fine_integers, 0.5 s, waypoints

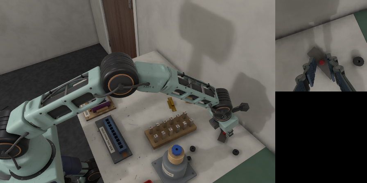R 770 -130 38, 40 3 -92, 4 -100 -1, 28. Base. Camera 275 -428 779, 23 66 -71, 92 -39 -6
77038,-12986,3818,-30539,-520,-6416,2824,0,0,0

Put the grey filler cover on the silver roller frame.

77103,-12989,3678,-30537,-515,-6441,98,-12,-23,0
